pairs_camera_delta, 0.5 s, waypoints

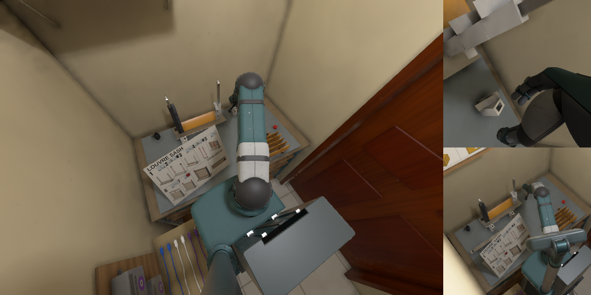R 108 -306 1094, 36 30 88, -47 -75 46, 52, tips 15 14 124, 24 80 126, 6 80 125. Base. Camera 1695, 0 -51 -86

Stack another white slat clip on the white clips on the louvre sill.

position x=+7 y=-7 z=+15 rotation rx=+0.8 ry=+0.3 rz=+0.0 grip=-1 thumb thumb_x=+0 thumb_y=+0 thumb_z=+1 index index_x=+0 index_y=+0 index_z=+0 middle middle_x=+0 middle_y=+0 middle_z=+0 | base forward=+0 left=+0 turn_left=+0.0
